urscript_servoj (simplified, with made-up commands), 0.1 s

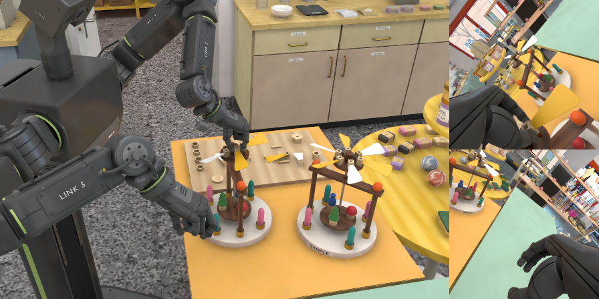R joints 113 75 -96 129 78 -73 48, 454 -251 334, 0 0 -100, 99 17 0, 30, tips 12 18 104, 20 61 105, 6 60 105, -8 34 55, -18 33 50. L joints 137 22 -130 127 80 -73 119, 453 112 286, 0 11 -99, -92 -38 -4, 2, tips 14 -28 105, 13 -49 105, 6 -37 53, -8 -35 47, -18 -35 43. Torso joints 781. Base. Camera 668 -802 909, -22 80 -56, 97 26 -1
right: servoj([1.9692, 1.3035, -1.6741, 2.2545, 1.3628, -1.2723, 0.8295])
right: rq_move(161)
right: set_thumb([0.012, 0.018, 0.104])
right: set_index([0.020, 0.061, 0.105])
right: set_middle([0.006, 0.060, 0.105])
right: set_ring([-0.008, 0.034, 0.055])
right: set_little([-0.018, 0.033, 0.050])
left: servoj([2.3842, 0.3770, -2.2754, 2.2140, 1.3972, -1.2707, 2.0717])
left: rq_move(247)
left: set_thumb([0.014, -0.028, 0.105])
left: set_index([0.013, -0.049, 0.105])
left: set_middle([0.006, -0.037, 0.053])
left: set_ring([-0.008, -0.035, 0.047])
left: set_little([-0.018, -0.035, 0.043])
set_torso([0.781])
set_base([0.000, 0.000, 0.0000])

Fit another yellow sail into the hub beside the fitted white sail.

right: rq_move(160)
right: set_index([0.020, 0.060, 0.105])
right: set_ring([-0.009, 0.034, 0.055])
right: set_little([-0.017, 0.033, 0.050])
left: servoj([2.3989, 0.3277, -2.3041, 2.2171, 1.3982, -1.2643, 2.0962])
left: rq_move(255)
left: set_thumb([0.016, -0.046, 0.098])
left: set_index([0.016, -0.033, 0.099])
left: set_middle([0.005, -0.037, 0.053])
set_base([0.000, 0.000, 0.0001])
